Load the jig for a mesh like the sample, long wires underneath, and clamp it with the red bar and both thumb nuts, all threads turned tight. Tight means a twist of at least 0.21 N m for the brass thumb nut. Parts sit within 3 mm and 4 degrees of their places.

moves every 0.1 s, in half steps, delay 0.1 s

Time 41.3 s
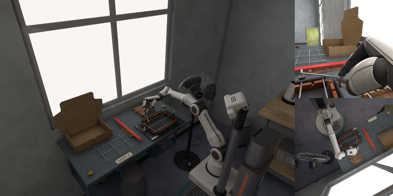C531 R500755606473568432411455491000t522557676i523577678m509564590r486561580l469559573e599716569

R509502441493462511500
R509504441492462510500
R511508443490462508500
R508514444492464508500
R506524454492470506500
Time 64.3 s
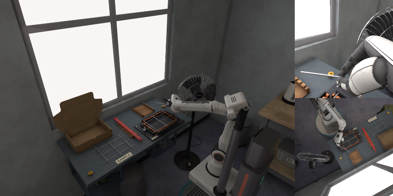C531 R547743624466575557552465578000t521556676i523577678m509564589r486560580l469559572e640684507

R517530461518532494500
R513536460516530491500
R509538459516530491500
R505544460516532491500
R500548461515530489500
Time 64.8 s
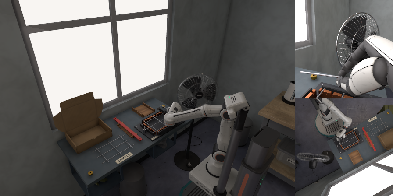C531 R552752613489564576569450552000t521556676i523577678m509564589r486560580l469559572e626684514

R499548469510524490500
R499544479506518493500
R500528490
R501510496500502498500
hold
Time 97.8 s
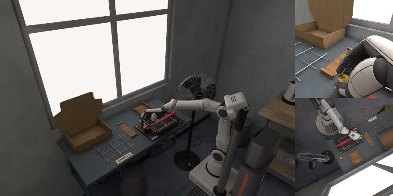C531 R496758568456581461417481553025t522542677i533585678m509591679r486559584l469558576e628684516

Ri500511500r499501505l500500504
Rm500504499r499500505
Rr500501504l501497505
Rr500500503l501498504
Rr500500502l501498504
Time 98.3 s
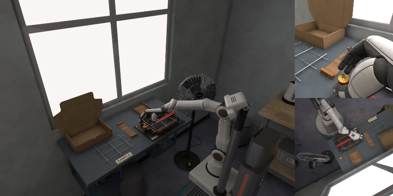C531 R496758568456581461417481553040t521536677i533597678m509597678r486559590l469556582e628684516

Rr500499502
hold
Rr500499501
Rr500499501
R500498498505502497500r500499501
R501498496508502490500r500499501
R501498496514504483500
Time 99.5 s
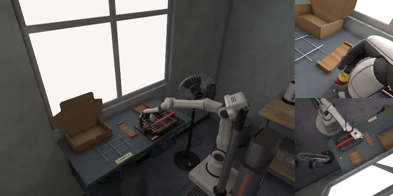C531 R496758568475595480416489554040t521536677i533597678m509597678r486557594l470555585e629684514

R499498496522502474500
R499500496522502474500
R499500496519500478500
R498500498516500483500
R493500505510500490500
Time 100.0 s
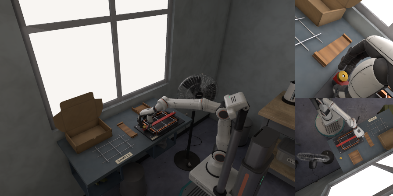C531 R496758568496600498416497554040t521536677i533597678m509597678r486557594l470555585e624684515

R479498512
R468498507500494498500
R463500492500488500500
R459498489500482502500
R456498504500482502500t501507498
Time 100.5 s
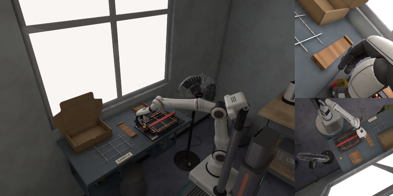C531 R489759568500600501413499549046t521530678i533597678m509597678r486557594l470555585e616686518

R462498522500482502500t500509498
R478498534500480502500t498509498
R502498537500480502500
R523498534500482502500
R537498517500482502500t499498500
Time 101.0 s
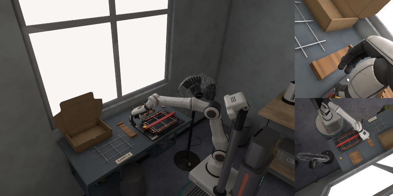C531 R483759574500600501405499532035t522541675i533597678m509597678r486557594l470555585e610688523

R546498496500480502500t498495501
R542498477500482502500t499491502
R533500460498482500500t502488503
R515500450498482500500t506488503
R491500449498482500500t511493502
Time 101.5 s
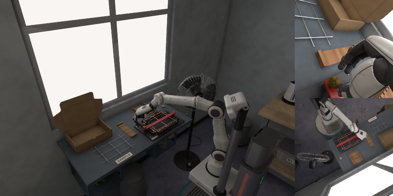C531 R492758571498600502401498515042t513534676i533597678m509597678r486557594l470555585e617686520

R470500460498482500500t510501500
R457500480498482500500t507505499
R459498501498482500500t503508499
R467498519498482502500t500507499
R485498531500482502500t498506499
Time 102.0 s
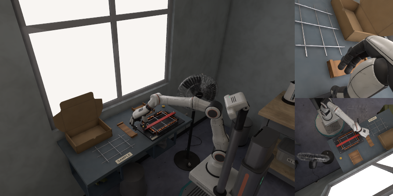C531 R483759565499600501400499497043t527533677i533597678m509597678r486557594l470555585e608689524

R508498539500482502500t496503500
R528498531500480502500t494500500
R543498518500480502500t493495501
R549500499500482500500t495490502
R548502478498482500500t499486503
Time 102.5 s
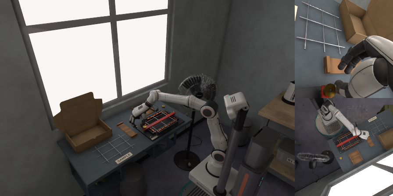C531 R486758572498600501402498481029t520547674i533597678m509597678r486557594l470555585e607690528

R534502458496482499500t504485503
R514500448498482500500t509491502
R489498450498482498500t510498501
R469498462498482498500t507504500
R461500481498482500500t504508499
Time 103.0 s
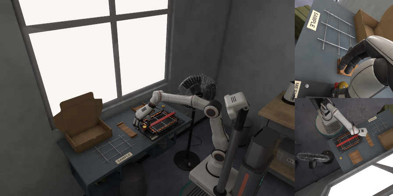C531 R490759562499600500407499463051t523525678i533597678m509597678r486557594l470555585e608689526

R462500504500480502500t501510499
R472498523500480502500t498510498
R492498537500482500500t494506499
R514500540498482500500t493502499
R533500534498480502500t493498500
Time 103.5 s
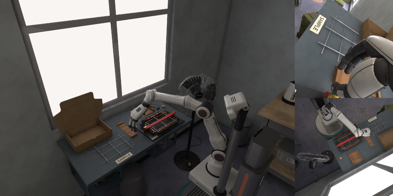C531 R483758565499600500415499447033t526543675i533597678m509597678r486557594l470555585e598695533

R545500518500480500500t495492501
R553500500500482500500t498487503
R550502495500486500500t503484504
R546504506498494498500t510487504
R530504513t510495501
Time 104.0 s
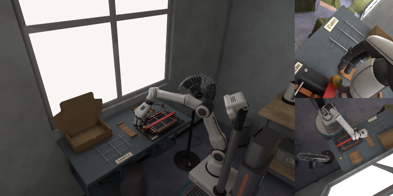C531 R494759568498600500424498434042t517533677i533597678m509597678r486557594l470555585e602693534

Rt503501500
Rt501504499
Rt499505499
R504498501t499504499
R499498496
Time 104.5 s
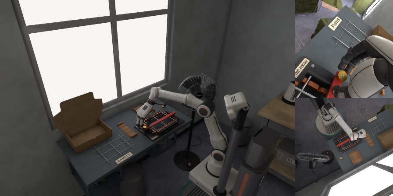C531 R497760570499600499424499435041t522535677i533597678m509597678r486557594l470555585e602693534

R491496486500500498500
R497496469502500498500
R513496450
R505496440
R472496442
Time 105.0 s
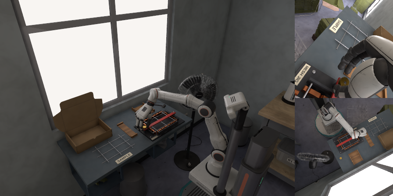C531 R497759561500600500424500435040t521536676i533597678m509597678r486557594l470555585e605691529

R443498463
R431500497
R444500532
R468498562
R504496566
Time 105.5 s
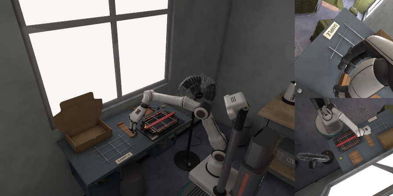C531 R482759560500600501424501435040t521536676i533597678m509597678r486557594l470555585e592698535

R541498548
R561498522
R560496499
R545498475t505498501
R526498457t508500501
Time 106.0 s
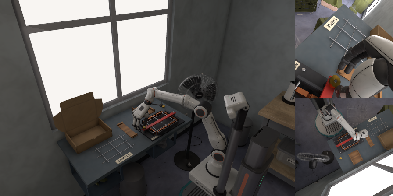C531 R492759568499600500424499435042t516534676i533597678m509597678r486557594l470555585e601694533

R501498451t508504500
R477498456
R461498471t502508499
R456498494t499508499
R465498519t497506499
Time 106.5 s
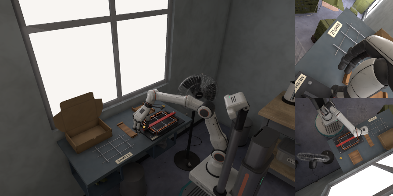C531 R490759558500600500424500435042t526534677i533597678m509597678r486557594l470555585e601693531

R482500537t497502499
R503498544t496499500
R526498541t496496501
R543500526t496491502
R554500508t500485503
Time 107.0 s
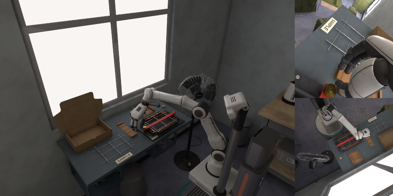C531 R487759567499600500424500435026t518550673i533597678m509597678r486557594l470555585e597696535

R547500484t505481504
R532502460t512483504
R505500450t513495502
R481498455t509501500
R465498474t506506500
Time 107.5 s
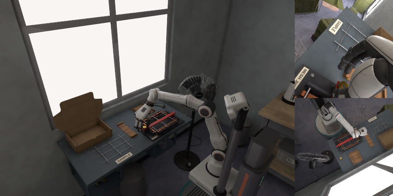C531 R493759561499600501424500435051t523525678i533597678m509597678r486557594l470555585e602692530

R458500497t502508499
R465498517t498508499
R482498537t494507499
R504498548t492503499
R526500547t490498500
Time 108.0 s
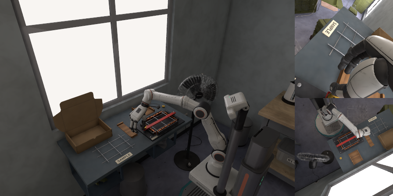C531 R484759562500600500424500435034t529542676i533597678m509597678r486557594l470555585e595697535

R542502530t491491502
R553500510t494483504
R554502504t501478505
R548506513t508477505
R533510516t512486502
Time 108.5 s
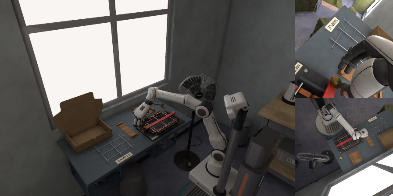C531 R494759568499600501424500435042t514534677i533597678m509597678r486557594l470555585e602693534

Rt505500500
Rt503506499
Rt501509499
Rt501508499
R504500499t500506500i500496500m500495500
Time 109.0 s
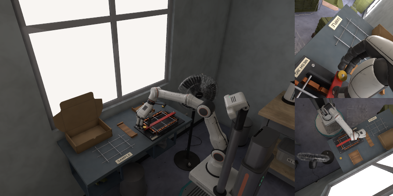C531 R497760570499600500424500435042t522534677i533597678m509597678r486557594l470555585e602693534

R504500499498500500500t500509500i500490500m500489500
Rt500511500i500490500m500488500
Rt500508500m500499500
Rt500505498i500500499m500497497r500500498l501500499
Rt501515494i499495497m500492495r500500496l501501496
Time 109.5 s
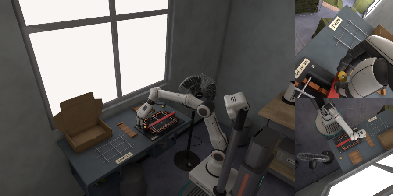C531 R497760569500600499424499435023t522546677i534588678m509591679r486557594l470555585e602693534

Rt503528488i498488495m499484493r500500496
Rt503529488i498485495m499483493r500500496l501501496
R504496501500512500500t503529488i498484495m499481493r500500496l501501496
R504496499502536500500i497484495r500500496
R505496497502556500500t503529489i497483495m500480493r500501496l500501497
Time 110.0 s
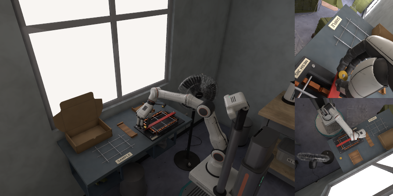C531 R497760569500600499420500440017t522550674i534588677m508590677r486557587l470557579e605692532

R505498497502564500500i497484495m500481493r500501496l500501497
R505498497502560500500r500501496l500501497
R505498497502548500500
R505498497502540500500t503530488m499481492r499501497l500501497
R505498497502538500500
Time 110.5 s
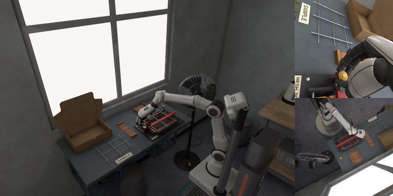C531 R497760569500600499401500484017t522550675i534587677m509590678r486558582l470558575e615687523

R505498497502538500500
R504498499502538500500r500502499l500501499
R504498499500538500500
R504496499500538498500
R502496498502538498500
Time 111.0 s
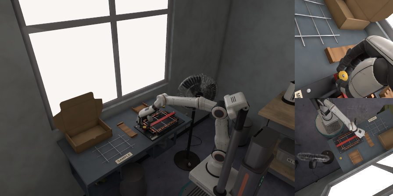C531 R497760568499600499403500523017t520550674i534587677m508590678r486560580l469560572e621685517

R502498498502540500500
R504496499502538500500
R502496498500538498500
R502498498500538498500
R504498499500536498500
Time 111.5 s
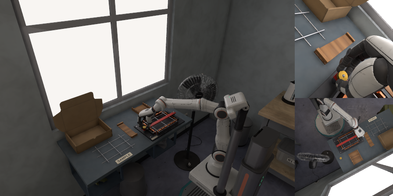C531 R496760568500600499415500552017t520550674i534587677m508590678r486560580l469560572e623685515

R504498499502534498500
R502498498500534498500t507529488m500480491r499501499
R502496498500540500500
R502496498500550500500
R502496498500544498500
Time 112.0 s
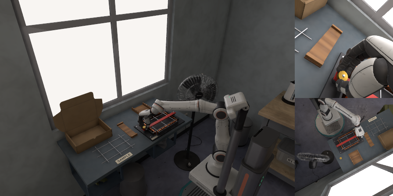C531 R496760568499600500441500581017t520550674i534587677m509590678r485561579l469560572e618685515

R504498499500524498500
hold
Rt512530488m498477490
hold
Rt506516496i498493498m499488496
Rt499500500i501500500m501500500
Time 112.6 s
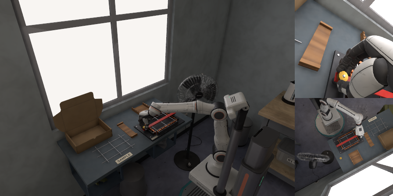C531 R495760567499600501452499588018t517550674i535586677m509592678r485561579l469560572e617686515

Rt500499500i500501500m500501500
Rt500498500i500501500m500502500
R504498501t500498500i499502500m500502500
Rt500497500i499502500m500502500
Rt502490501i499509500m500507499r500498505l501498504
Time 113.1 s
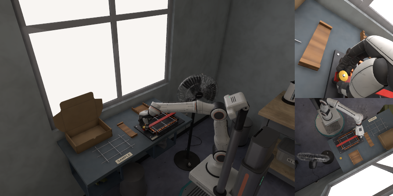C531 R496760567500600500453500588024t516547675i535590678m510595679r485561579l469560572e616686515

Rt503489501i499510500m499505499l500499505
Rt504491501i498510500m499502499r500498510l502495506
Ri499503500r500499507l501498507
Rt502498501r500500505l500500504
Ri500498501m500499501r500500503l500501504
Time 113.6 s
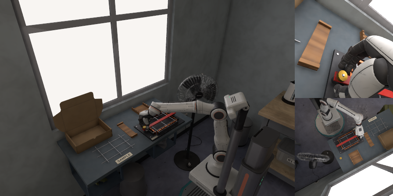C531 R496760567500600500454500589043t520535676i534600677m509599677r486558590l469556581e616686515

Rr500500503
Rm500499500
Ri500499500r500499502l501499501
Rl501499501
Rl501499501
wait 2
R504476501t500499500i500501500m500501500
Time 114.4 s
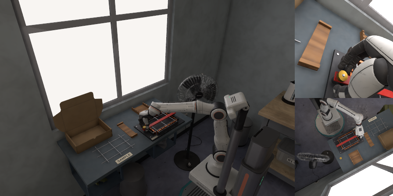C531 R496760567500600500454500589042t521535677i534598678m509598678r486557594l470555584e616686515

R507454506
R519452533500498500500
R535470565498498500500
R546486586496498499500
R548494595498498500500
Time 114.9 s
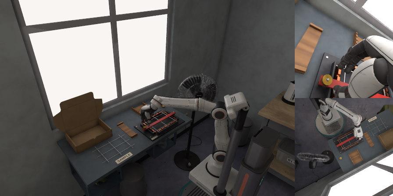C531 R501752577500600499453501588044t521534677i534599678m509599678r486557594l470555584e618685516

R550500599500498498500
R548502595500496500500
R550504597500496500500
R550502597
R548502597
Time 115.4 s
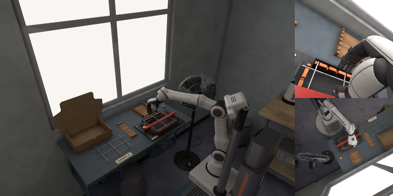C531 R515752606501600497450503587044t521534677i534599678m509599678r486557594l470555584e619686521

R546504596502498500500
R546504596
R546502596
R546502596502500500500
R548504599
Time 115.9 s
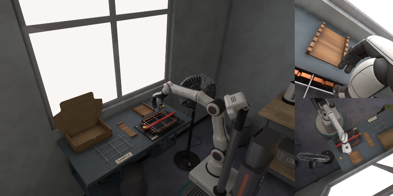C531 R527754633501600497449503586044t521534677i534599678m509599678r486557594l470555584e616688532

R545508594504500501500
R545510594
R545516594505500503500
R542524587
R533532565503502503500
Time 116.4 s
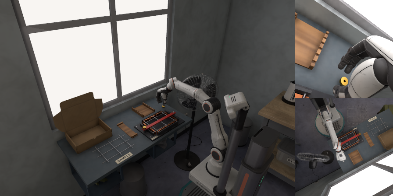C531 R539758660500600499448501585044t521534677i534599678m509599678r486557594l470555584e614694546

R520534539
R510522519
hold
hold
hold
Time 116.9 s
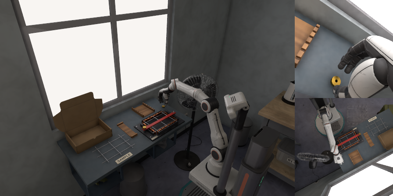C531 R541763666499600500449500586044t521534677i534599678m509599678r486557594l470555584e613695549

hold
hold
R498498498
R498496498
hold
hold
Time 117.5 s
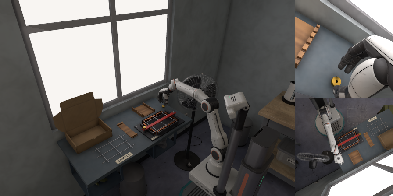C531 R541763665499600500449500586044t521534677i534599678m509599678r486557594l470555584e613695549

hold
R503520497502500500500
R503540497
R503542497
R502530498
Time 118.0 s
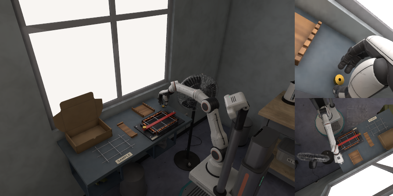C531 R541769665499600501449499586044t521534677i534599678m509599678r486557594l470555584e613695549

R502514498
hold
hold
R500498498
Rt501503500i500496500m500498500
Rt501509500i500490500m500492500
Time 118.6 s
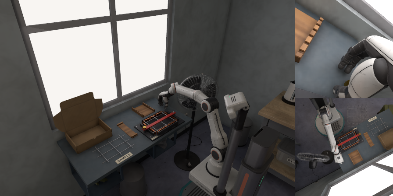C531 R541771665499600501449499586043t521534677i534598678m509599678r486557594l470555584e613695549

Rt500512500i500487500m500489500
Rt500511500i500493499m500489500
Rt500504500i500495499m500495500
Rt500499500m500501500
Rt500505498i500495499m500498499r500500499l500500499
